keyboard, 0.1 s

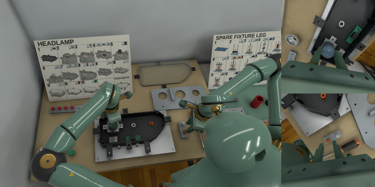R 242 818 401, -18 98 3, 15 -1 99, 30. L -89 820 421, -1 100 -1, 40 0 -92, 41. Base. Camera 902, 3 82 57, 100 -4 0

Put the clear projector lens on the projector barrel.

L> s1 z15
